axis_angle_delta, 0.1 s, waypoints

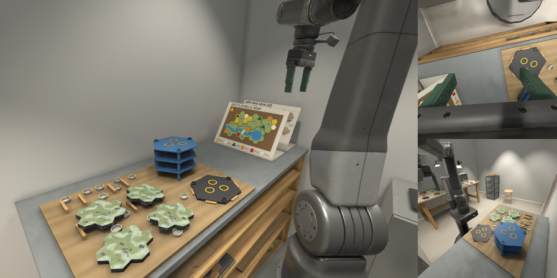R 322 -297 416, 0 0 -100, 1 100 0, 100. Base. Camera -3 402 458, 70 -64 -32, -66 -75 5

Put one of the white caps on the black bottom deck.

position: 1.7 1.8 0.0; rotation: -0.20 -0.03 0.98 0.4; gripper: 7.0
base: 0.0 0.0 0.0
